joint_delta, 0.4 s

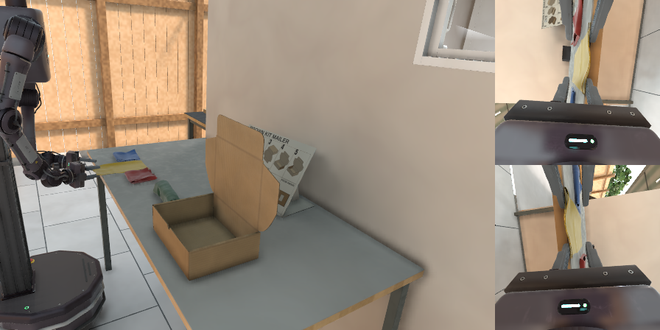R joints -22 14 -50 60 36 45 -66, 274 -48 819, 89 45 -11, 12 1 99, 31. L joints -9 7 -83 38 77 23 -34, 270 45 819, 94 -32 -11, -12 0 -99, 31. Torso joints 918. Base. Camera 133 -1726 1461, 46 82 -34, 88 -47 6

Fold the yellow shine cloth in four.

R509497501494496498501497 L491505545523467534473497 B500500500
